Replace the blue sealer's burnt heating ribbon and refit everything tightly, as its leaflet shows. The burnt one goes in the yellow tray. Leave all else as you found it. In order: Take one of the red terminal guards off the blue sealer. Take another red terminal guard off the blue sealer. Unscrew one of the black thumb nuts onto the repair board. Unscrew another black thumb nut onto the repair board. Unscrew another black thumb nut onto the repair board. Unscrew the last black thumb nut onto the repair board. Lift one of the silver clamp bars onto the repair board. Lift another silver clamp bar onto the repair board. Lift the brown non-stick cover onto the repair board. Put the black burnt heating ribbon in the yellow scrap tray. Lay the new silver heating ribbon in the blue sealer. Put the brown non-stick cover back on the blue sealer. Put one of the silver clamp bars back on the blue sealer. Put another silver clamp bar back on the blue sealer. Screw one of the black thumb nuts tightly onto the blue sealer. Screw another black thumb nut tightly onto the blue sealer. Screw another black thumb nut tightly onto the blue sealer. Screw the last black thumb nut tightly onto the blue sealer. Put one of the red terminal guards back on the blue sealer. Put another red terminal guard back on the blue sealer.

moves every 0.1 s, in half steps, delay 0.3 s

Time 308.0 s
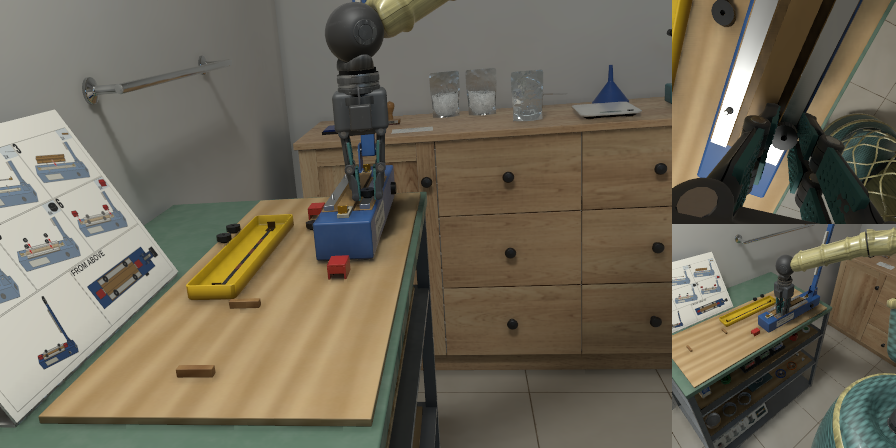C516 R506564522499600500600501492021e613462556

hold
R500498500500504500510
hold
R500496500
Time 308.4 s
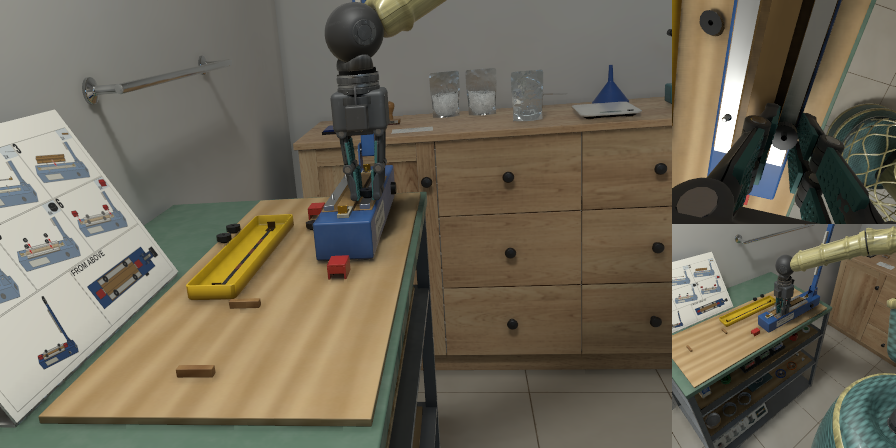C516 R506564522500600501598500482020e613461554

hold
hold
hold
hold
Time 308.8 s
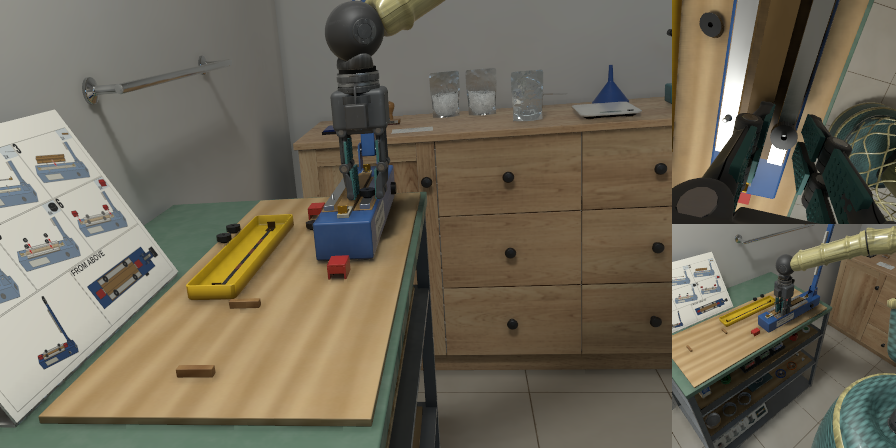C516 R506564522500600501598501481031e613460554

R500480500500478500500
R497458501500450500500
R488448505500424500500
R475452512500408500500
R453470524500402500500
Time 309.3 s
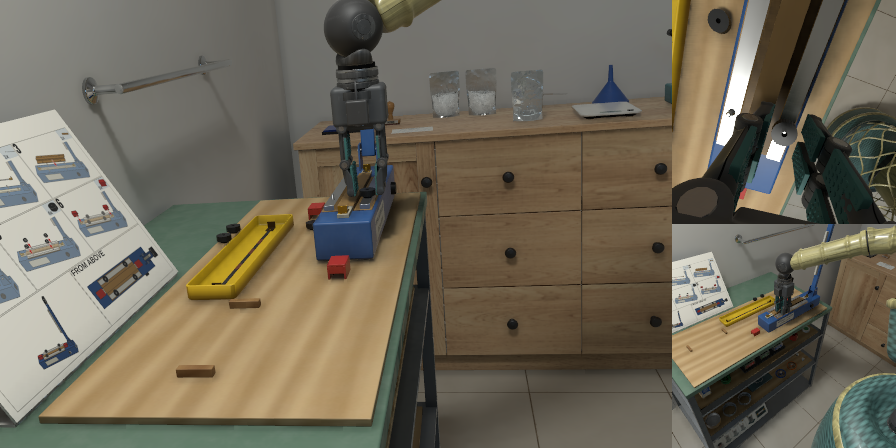C516 R506559522500600500600500499031e614461557

R437490532500402500500
R429500534500406500500
R428502536502408501500
R431502535502410501500
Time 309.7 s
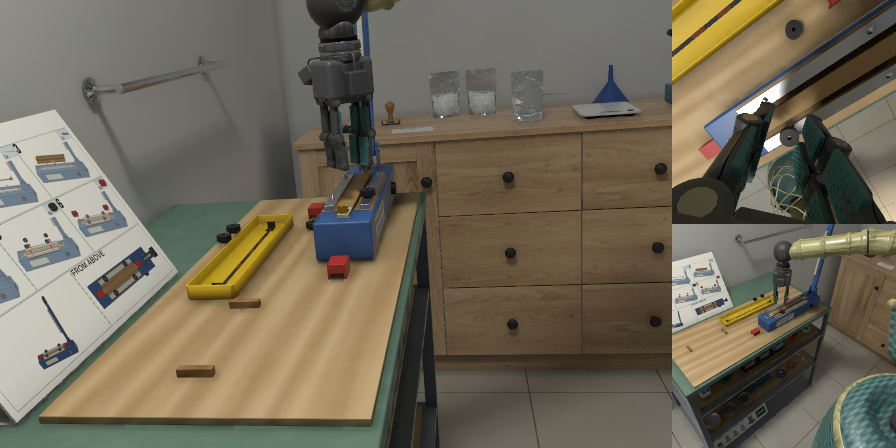C516 R499552526500600500581500558031e612468562

R432502534502410501500
R433502532502412501500
R433502532500414500500
R433504532500414500500
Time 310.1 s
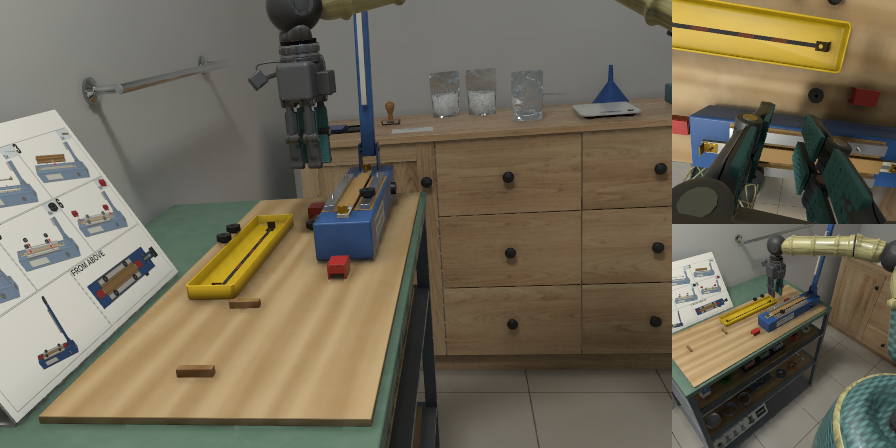C516 R483552534500600501525499597031e601481564

R434510530501416503500
R435514531501416503500
R437520532502416501500
R434530530502416501500
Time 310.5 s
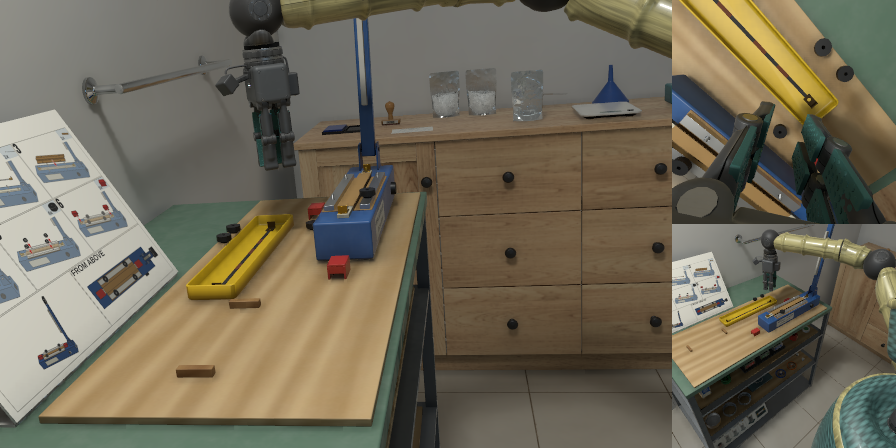C516 R469553542501600500459500591031e589492561

R436542529502420501500
R447558526501432503500
R460568519501448503500
R476562510502468501500
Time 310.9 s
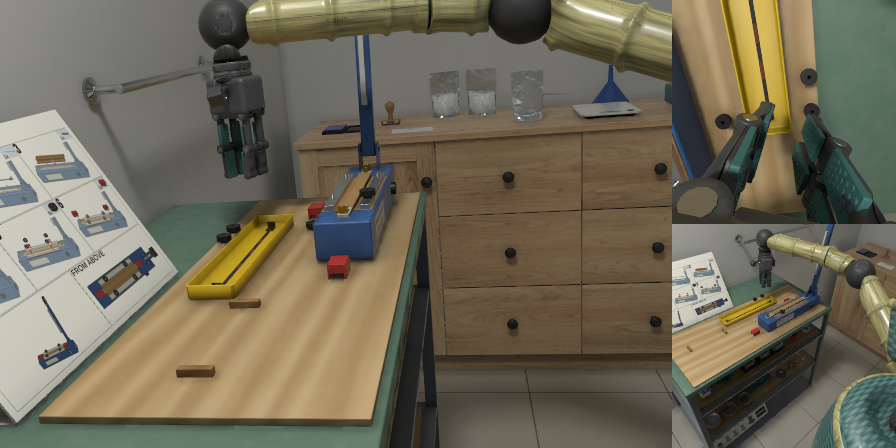C516 R453559549501600500410501543031e573507551

R487550502502486501500
R496528500
hold
R500500500502500501500
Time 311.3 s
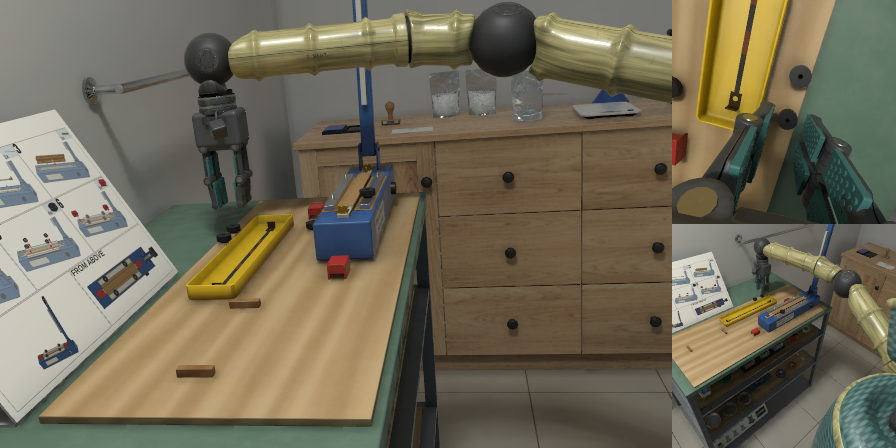C516 R447572552501600500402501518031e568516548

R499500497
hold
hold
R500518500
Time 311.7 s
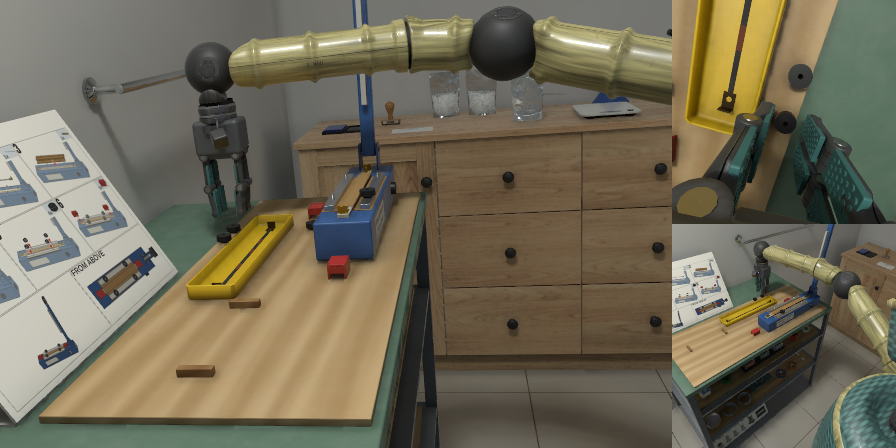C516 R447574552500600501401500517031e567517548

R497536501
R497540501
R500530500
R501514498
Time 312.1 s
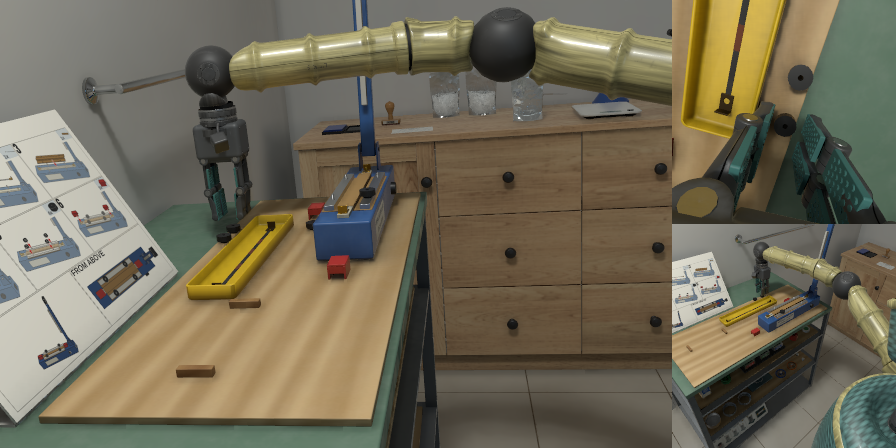C516 R447578553500600501401500517031e567519548

R500504500
hold
R500500500500500500482
hold
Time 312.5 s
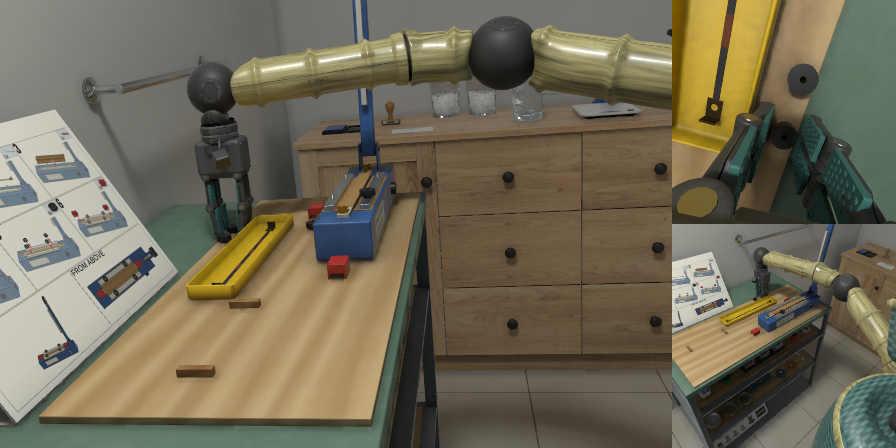C516 R447582552500600501401500517031e567521549

hold
hold
hold
hold
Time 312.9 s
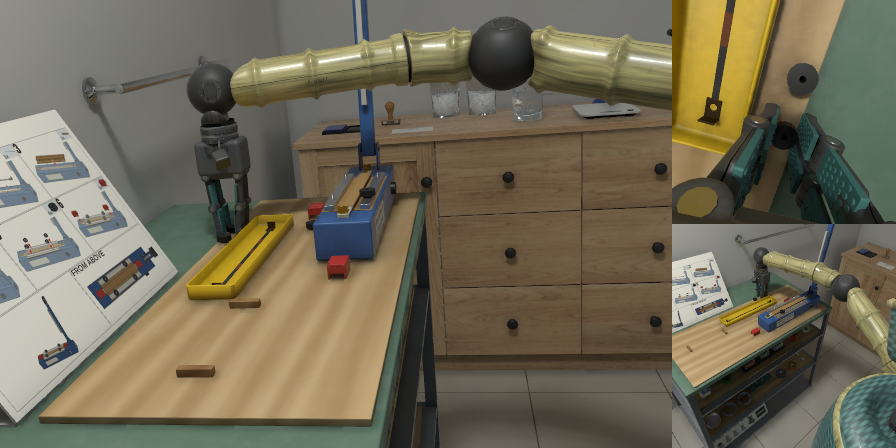C516 R447582553500600501401500517021e567521549

R501484498
R501464498
R500436500
R506416501500494500500
R533416502500474500500
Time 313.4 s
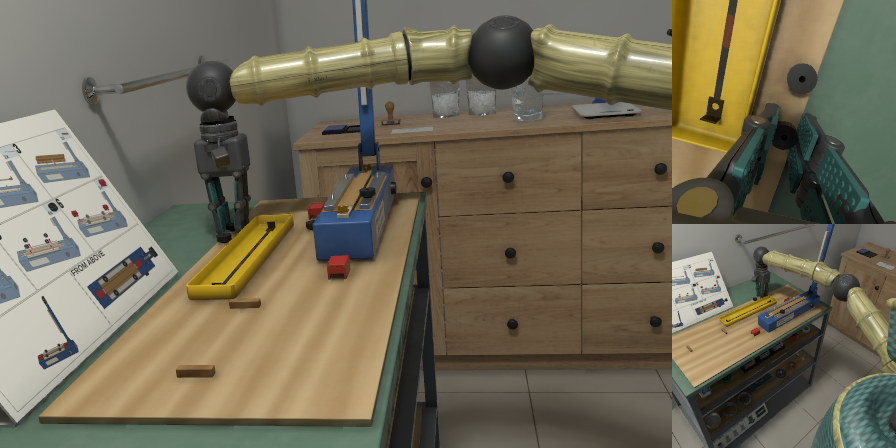C516 R447580553500600501401500517021e567521549

R562428506500450500500
R593450514498428499500
R612472515499412497500
R621488516499402497500
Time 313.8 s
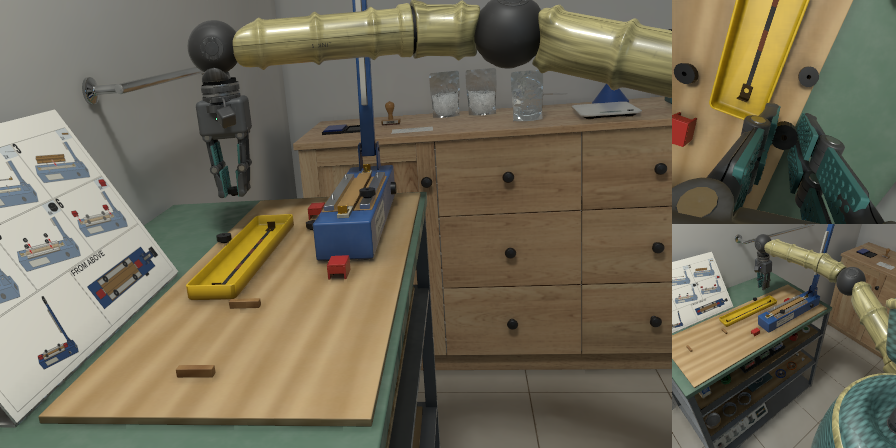C516 R452563553500600502400500503021e570513550

R622496514497400496500
R618504514497402496500
R607508512499406497500
R583512511499422497500
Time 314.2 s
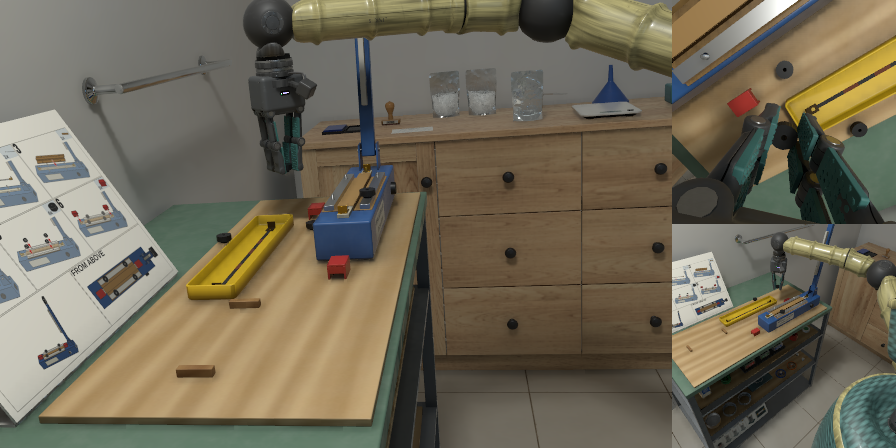C516 R475558556499600502420500440021e592505571

R553516506499444497500
R524514502499470497500
R507504499
R501500498501498498500
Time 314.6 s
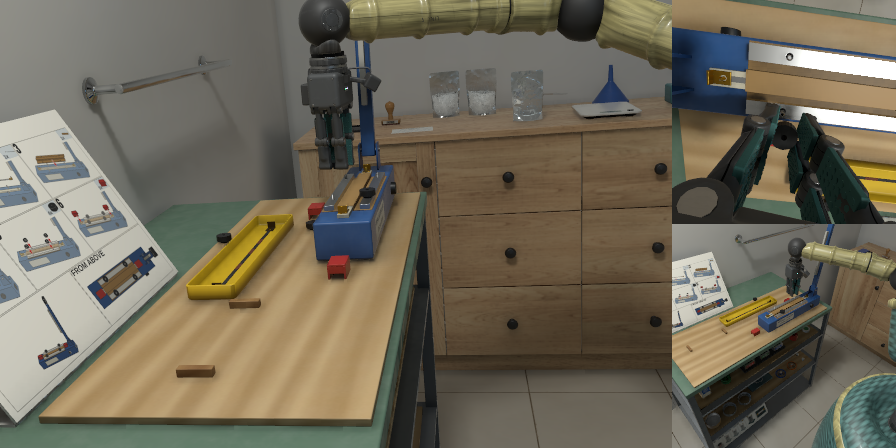C516 R497560559499600501476501403021e614508588

hold
hold
R501504498
R501510498
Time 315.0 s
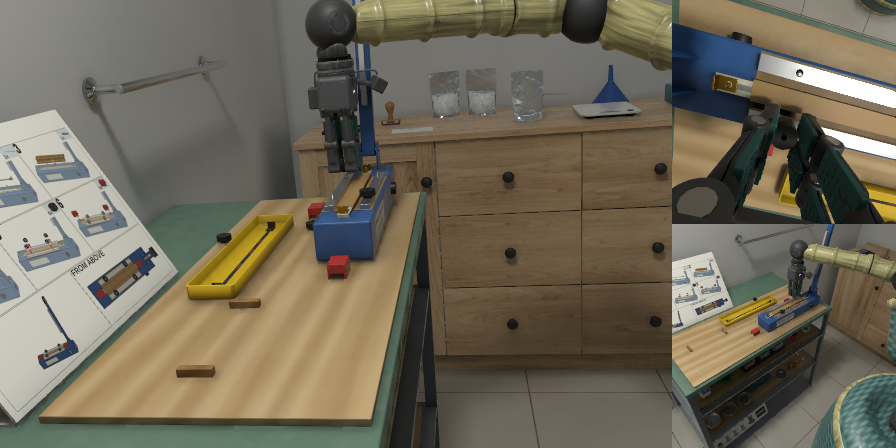C516 R498561559500600501480501402021e615508588

R500514500
R500514500497508501500
R500510500500542500500
R500504500500580500500
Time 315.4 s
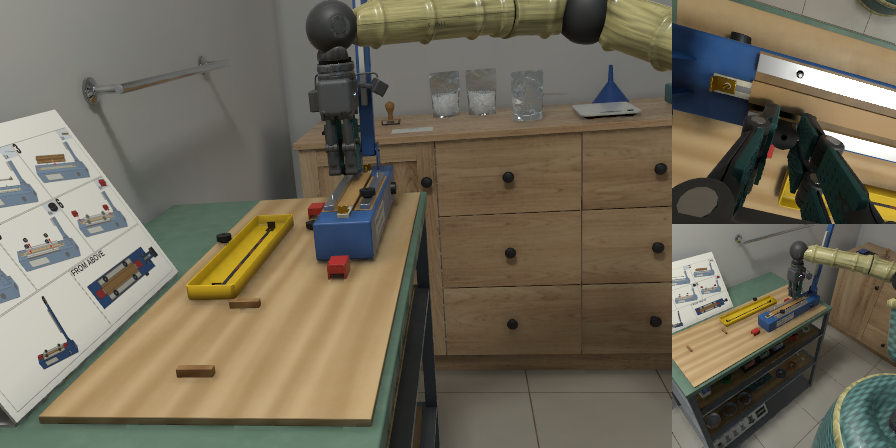C516 R498563559500600501480501402021e615509588

R500504500500598500500
R500504500500602500500
R500504500500604500500
R500504500500602500500
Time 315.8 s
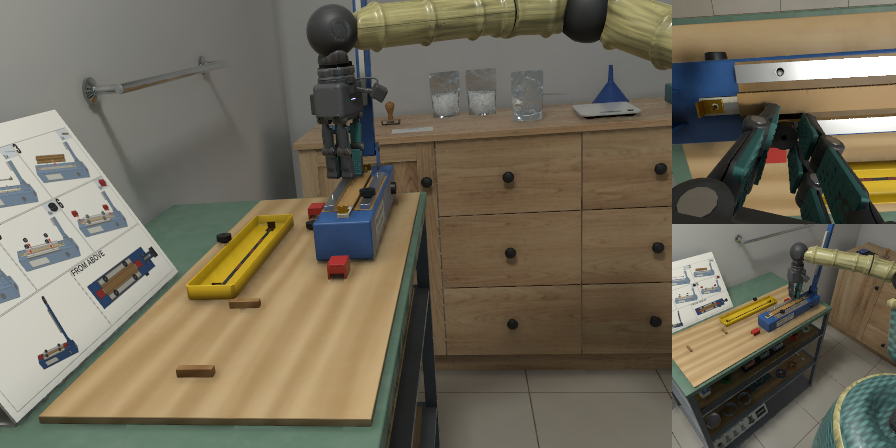C516 R498564559500600500442500418021e615508588

R500504500500602500500
R500504500500602500500
R500504500500602500500e502488496
R500504500500602500500
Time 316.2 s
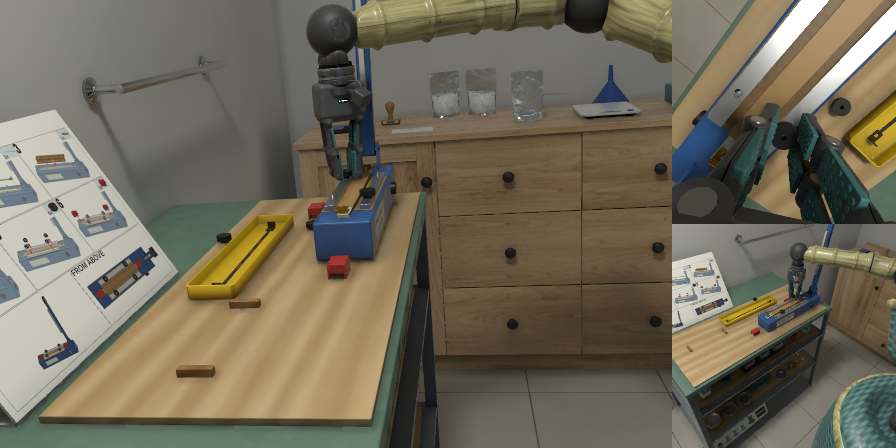C516 R498564559500600500402500483021e615504587

R500504500500602500500
R500504500500602500500
R500504500500602500500
R500504500500602500500
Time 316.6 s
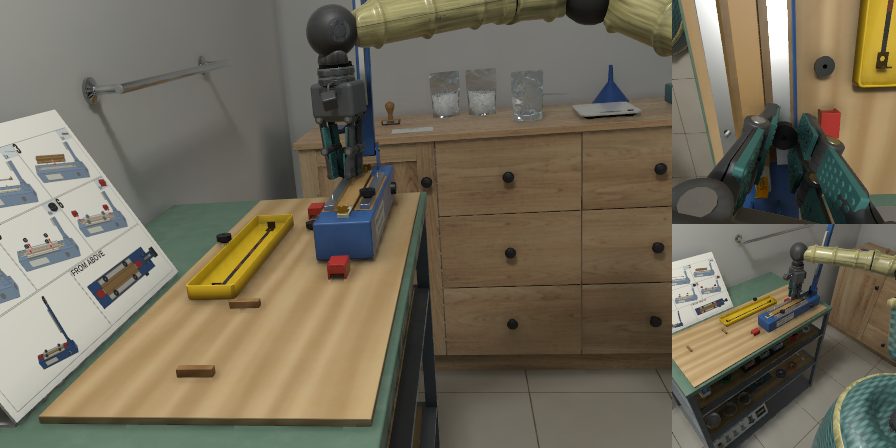C516 R498564559500600500418500557021e615500586

R500504500500602500500
R500504500500602500500
R500504500500602500500
R500504500500602500500
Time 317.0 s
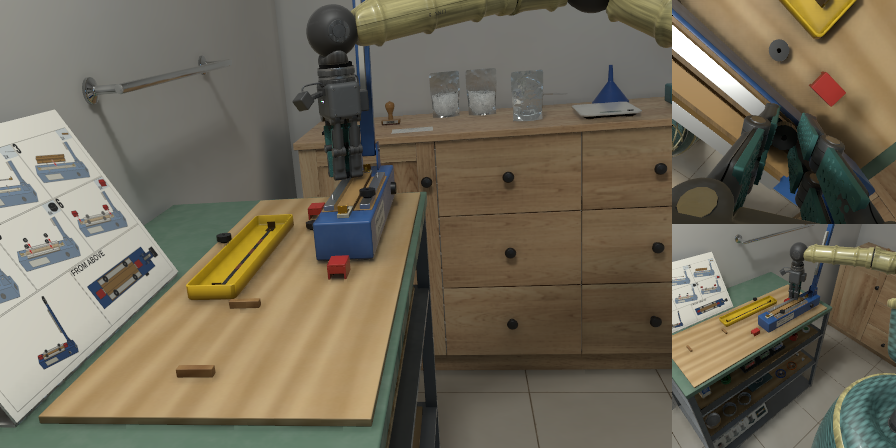C516 R498564559500600501481499598021e616495583

R500504500500604500500
R500504500500606500500
R500504500500606500500
R500504500500606500500
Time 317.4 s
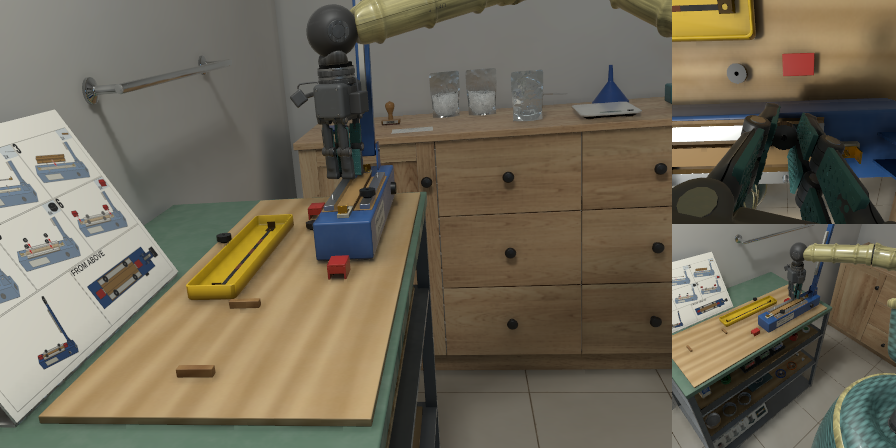C516 R498564559500600501556500583021e616489580

R500504500500606500500e497474480
R500504500500606500500
R500504500500604500500
R500504500500602500500
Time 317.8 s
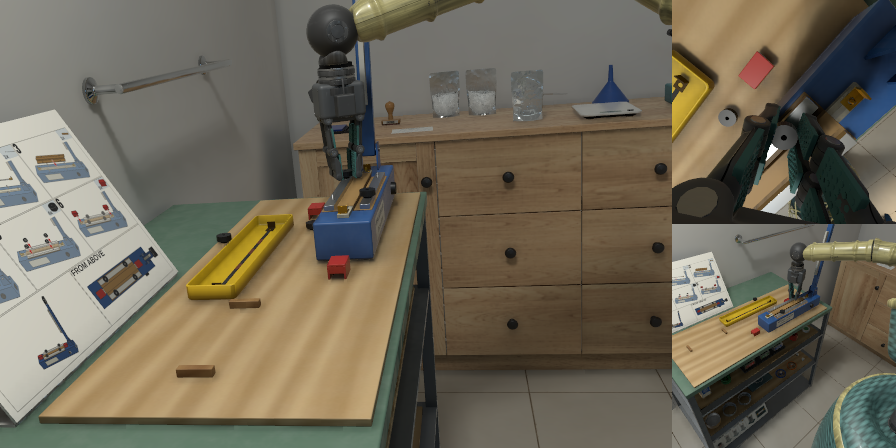C516 R498564559500600501599500516021e615482575

R500504500500586500510
R500504500500548500500
R500504500501500498500
R500498500500448500500
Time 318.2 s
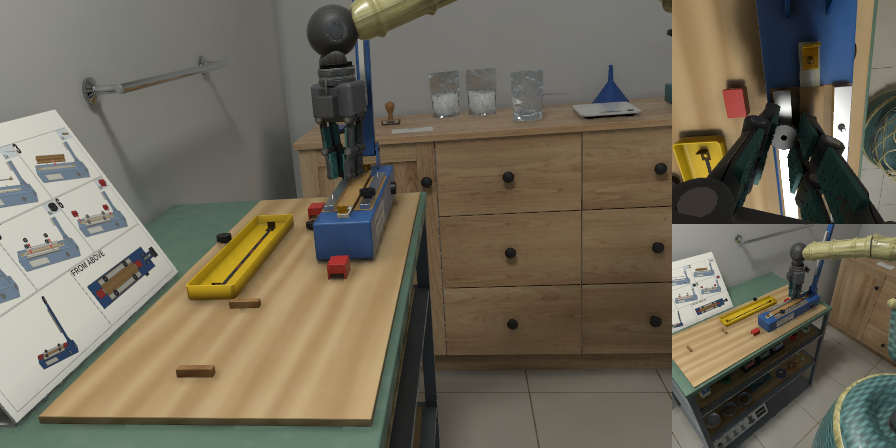C516 R498564559500600501577501437021e614474569

R501496498500412500500
R501500498500398500500
R500502500500394500500
R500500500500394500500
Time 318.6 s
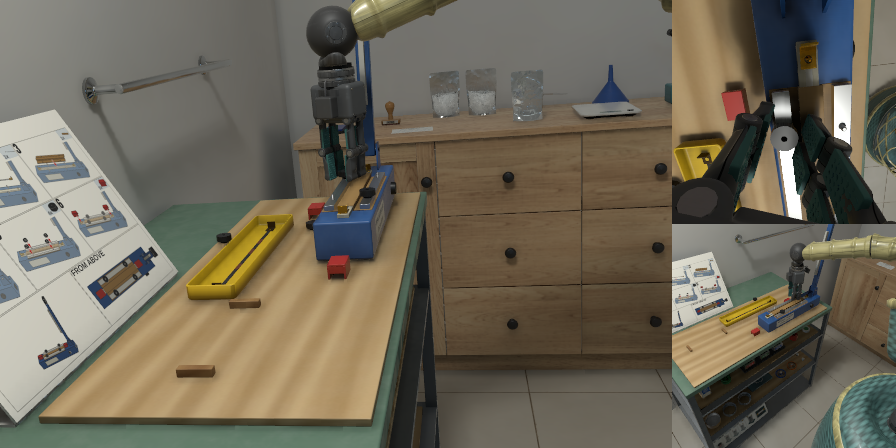C516 R498564559500600501593500463031e614477571

R500498500500394500500
R499498497500392500500
R499500497500392500500
R500500500500396500500
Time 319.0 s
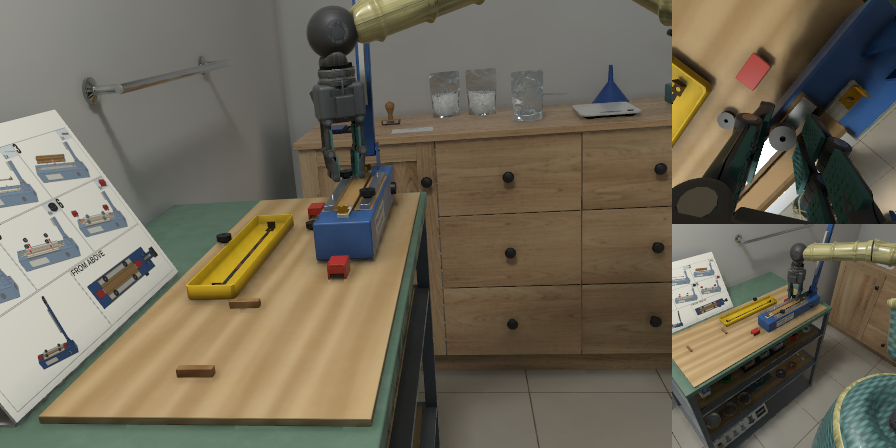C516 R498564559500600501591500541031e615484577

R500500500500398500500
R500500500500398500500
R501500498500398500500
R499500497500400500500
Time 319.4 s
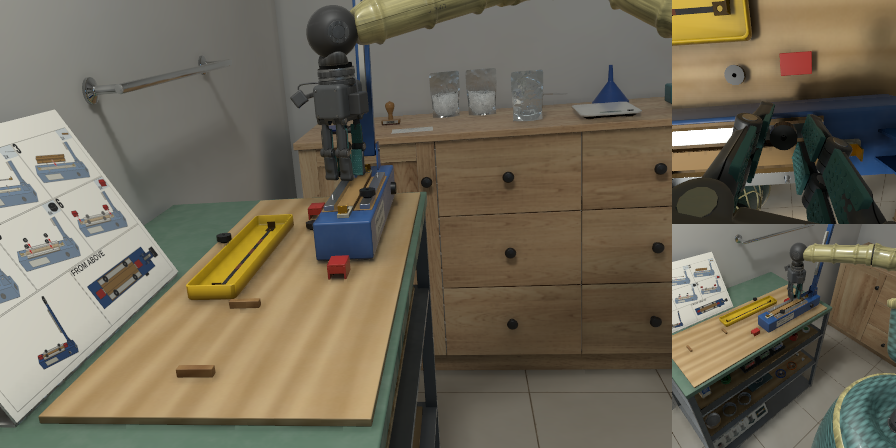C516 R498564559500600501533499594031e616491581

R500500500500400500500
R500498500500398500500
R501498498500398500500
R499498497500398500500
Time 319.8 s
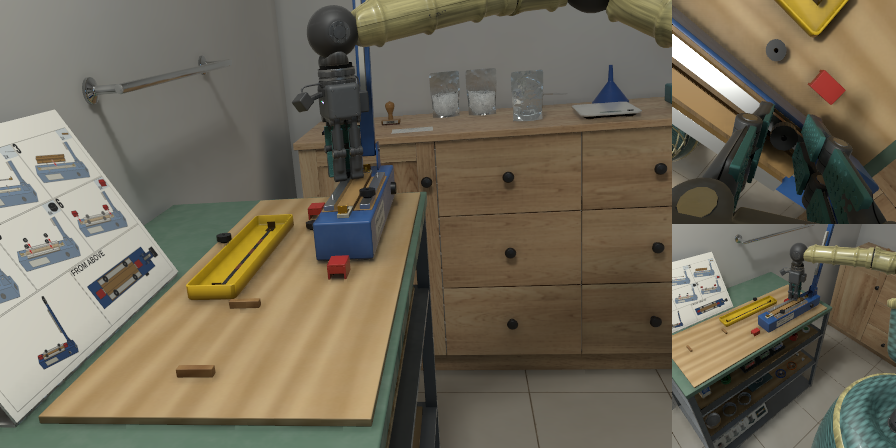C516 R498564559500600501458499591031e616496584

R501500498501398498500
R500500500501398498500
R498500499500400500500
R500500500500400500500
